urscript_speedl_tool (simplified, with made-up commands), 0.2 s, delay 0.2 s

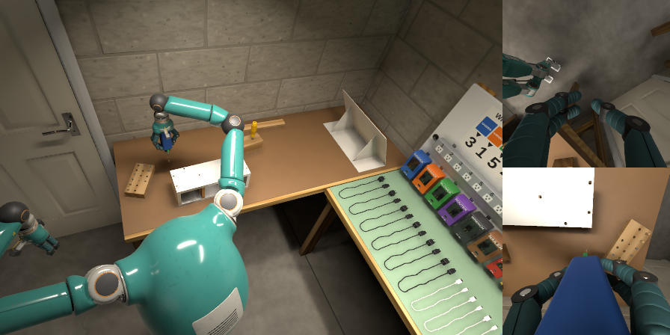R -262 995 921, 2 100 1, -88 2 -47, 35, tips 0 -26 145, 12 26 146, -12 27 146. L -593 1056 438, -1 100 0, -96 -1 29, 14, tips 0 16 146, 12 -15 147, -12 -15 147. Base. Camera 1234, 9 77 64, 99 -12 0

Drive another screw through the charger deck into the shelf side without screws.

right: speedl(in_tool([-0.022, 0.224, 0.046, -0.02, -0.01, 0.15]), a=5)
right: rq_move(213)
right: set_thumb([0.000, 0.000, 0.000])
right: set_index([0.000, 0.000, 0.000])
right: set_middle([0.000, 0.000, 0.000])
left: speedl(in_tool([0.000, 0.000, 0.000, 0.00, 0.00, 0.00]), a=5)
left: rq_move(226)
left: set_thumb([0.000, 0.000, 0.000])
left: set_index([0.000, 0.000, 0.000])
left: set_middle([0.000, 0.000, 0.000])
set_base([0.000, 0.000, 0.00])
